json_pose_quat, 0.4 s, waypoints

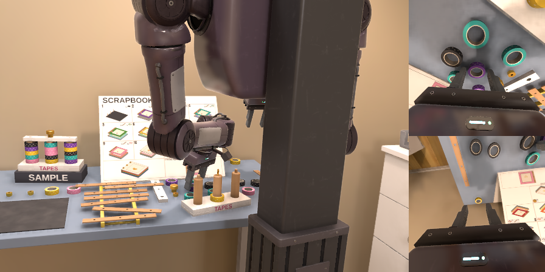R 485 -260 203, 42 -7 -91, 17 99 0, 42. L 442 -12 21, 23 12 -97, -47 88 0, 51. Base. Camera -691 471 472, 89 -40 -23, -41 -91 4
{"right": {"position": [0.485, -0.260, 0.203], "rotation": [0.216, 0.082, 0.973, -0.017], "gripper": 0.042}, "left": {"position": [0.442, -0.012, 0.021], "rotation": [0.128, -0.243, 0.961, 0.030], "gripper": 0.051}, "base": [0.000, 0.000, 0.000]}

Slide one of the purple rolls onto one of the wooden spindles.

{"right": {"position": [0.486, -0.259, 0.203]}, "left": {"position": [0.443, -0.012, 0.017], "gripper": 0.038}}
